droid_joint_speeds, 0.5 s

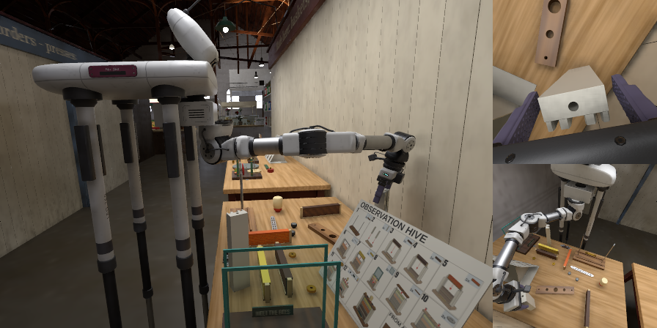R joints 35 96 -98 55 -67 93 -114, 866 -48 232, -18 18 -97, 73 69 0, 86. Torso joints 675. Base. Camera 316 -970 560, 3 98 -19, 100 -4 -3

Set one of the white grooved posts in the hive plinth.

[0.00, 0.00, 0.00, 0.00, 0.00, 0.00, 0.00, 0.64, 0.000, 0.000, 0.000, 0.000]
